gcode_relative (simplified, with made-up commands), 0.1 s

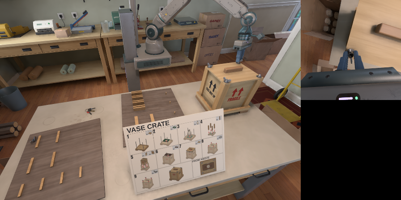R 502 -444 283, 5 -15 -99, -93 -36 1, 15. Base. Camera -216 -1146 687, 15 74 -66, 98 -22 -3

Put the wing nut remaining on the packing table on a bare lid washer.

G91 G1 X-0.2 Y0.3 Z-1.3 A0.0 B0.0 C0.0 S0.0
